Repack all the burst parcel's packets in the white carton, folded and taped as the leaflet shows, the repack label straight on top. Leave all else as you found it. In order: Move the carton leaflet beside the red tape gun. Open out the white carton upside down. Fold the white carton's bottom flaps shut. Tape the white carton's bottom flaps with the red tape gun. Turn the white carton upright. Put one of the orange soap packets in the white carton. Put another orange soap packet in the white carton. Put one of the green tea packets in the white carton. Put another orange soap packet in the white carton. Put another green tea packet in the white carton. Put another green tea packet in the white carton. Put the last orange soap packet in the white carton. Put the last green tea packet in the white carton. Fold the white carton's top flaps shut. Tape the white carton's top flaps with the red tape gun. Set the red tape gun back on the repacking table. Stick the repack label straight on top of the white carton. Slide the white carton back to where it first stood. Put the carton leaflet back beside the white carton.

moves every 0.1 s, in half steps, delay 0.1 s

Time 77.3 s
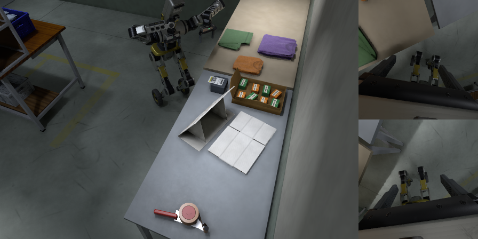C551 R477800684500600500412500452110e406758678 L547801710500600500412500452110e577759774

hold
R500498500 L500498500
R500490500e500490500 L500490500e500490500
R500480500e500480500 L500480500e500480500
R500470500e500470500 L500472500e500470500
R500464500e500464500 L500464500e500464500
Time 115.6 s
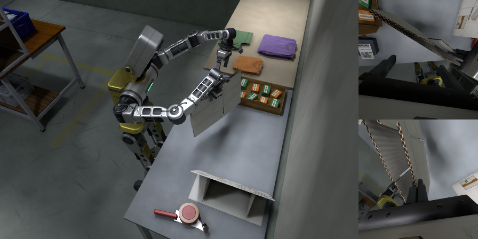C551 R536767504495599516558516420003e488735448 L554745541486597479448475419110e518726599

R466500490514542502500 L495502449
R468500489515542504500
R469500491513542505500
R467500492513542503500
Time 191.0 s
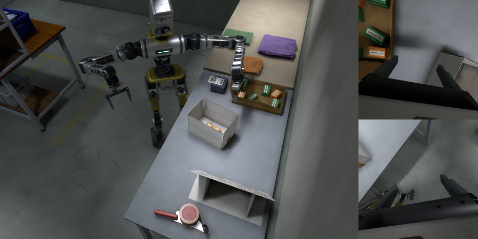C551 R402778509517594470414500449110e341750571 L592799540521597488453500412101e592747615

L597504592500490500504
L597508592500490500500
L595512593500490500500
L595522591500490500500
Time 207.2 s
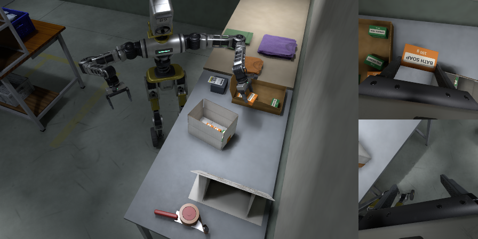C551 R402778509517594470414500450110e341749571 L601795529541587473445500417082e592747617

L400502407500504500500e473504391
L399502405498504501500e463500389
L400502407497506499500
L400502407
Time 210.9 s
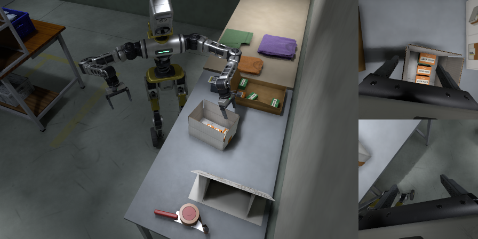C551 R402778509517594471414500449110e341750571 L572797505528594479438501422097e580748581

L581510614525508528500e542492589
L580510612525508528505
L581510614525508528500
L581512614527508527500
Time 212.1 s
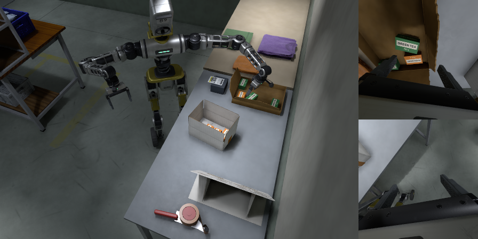C551 R402778509517594470414500449110e341750571 L622822573483597517427499431106e593751622

L536554540
L513518513
hold
hold
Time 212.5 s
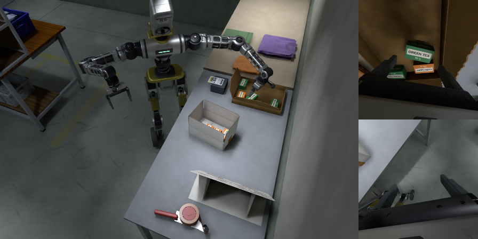C551 R402778509517594470414500449110e341750571 L627829579483597517427500431106e592752622

hold
hold
L493530504
L488558508
L489564510
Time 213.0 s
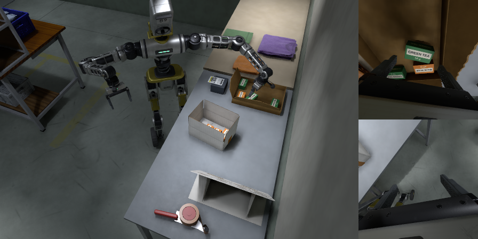C551 R402778509517594470414500449110e341750571 L627831579484597517427500431106e592753622

L491554509
L491548509e498508487
L493544508500500500494
L497528504
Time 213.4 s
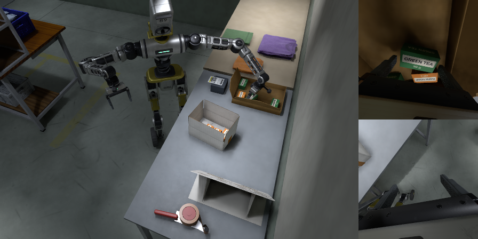C551 R402778509517594470414500449110e341750571 L624844581483597518427500431106e592756619

L499514503500500500482
hold
hold
L498502501
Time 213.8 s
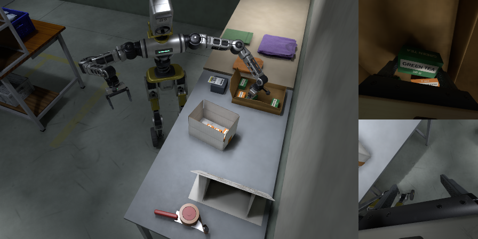C551 R402778509517594470414500449110e341749571 L624848582484597517427500431088e592757618

hold
L498502501500500500490
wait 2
L497452499
L494402496
L481376485500498500500
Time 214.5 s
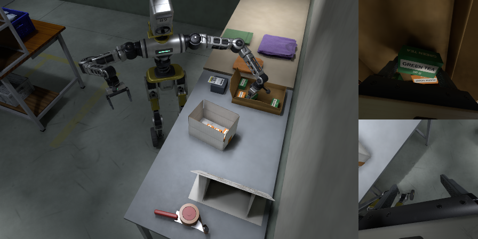C551 R402778509517594471414500449110e341750571 L623841581484597517427500431088e592755620

L463376471501496502500
L452378461501496502500
L443382457501496502500
L434390448500494500500
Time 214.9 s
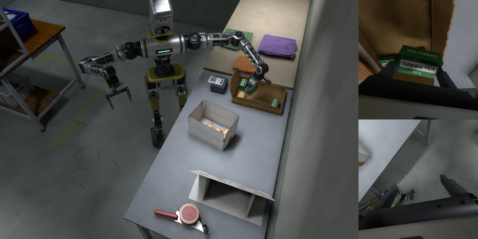C551 R402778509517594470414500450110e341749571 L614812574483597517429500430088e592747629

L422402438500494500500
L409426429501494502500
L399450423501494502500
L394476417501494502500e499502431
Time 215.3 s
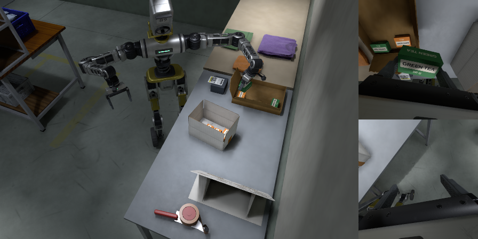C551 R402778509517594470414500450110e341749571 L598796561483597516432500427088e593747625

L390492414e494504420
L390500414500496500500e488506417
L390504414500494500500e481504413
L390504414498494501500
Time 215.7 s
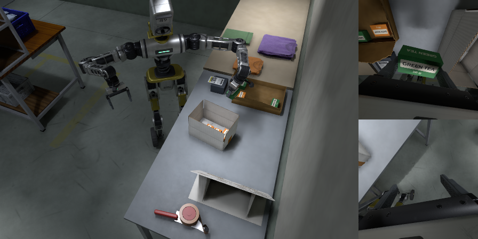C551 R402778509517594471414500449110e341750571 L574795543482597516435501424088e591748608

L390504414498494501500
L391506416498494501500
L392506413500494500500
L392504413500494500500
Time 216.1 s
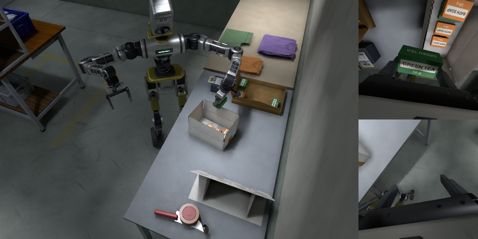C551 R402778509517594470414500450110e341750571 L548796522481597515439501421088e580750582

L398502421498496501500
L436502452
hold
L502500499498498501500
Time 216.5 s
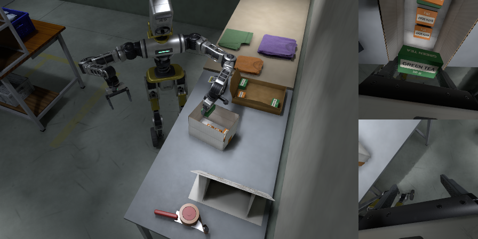C551 R401778509517594471414500450110e341750571 L533797511481597515440500420088e570750570

hold
hold
L505542493500498500500e497512499
Re500502500 L509586487500494500500e494528496
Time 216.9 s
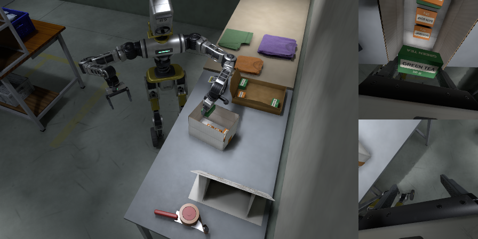C551 R402778509517594470414500449110e341750571 L533797511480597514441499419088e571750570

L506612490e491542496
L502612495e490546498
L502610499
L500606500
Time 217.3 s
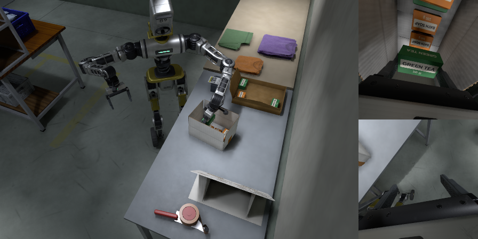C551 R402778509517594471414500449110e341750571 L534824509480597514443500418088e568761569

L500590500
L500568500
L502538499
L500516500500500500512
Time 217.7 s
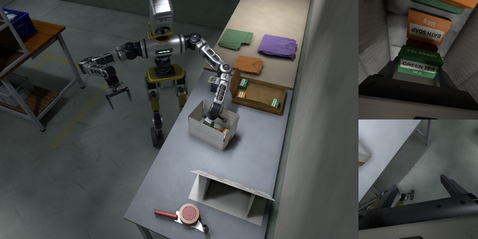C551 R402778509517594470414500449110e341750571 L534839509480597514443500418088e565767569

hold
L500502500
hold
hold
hold
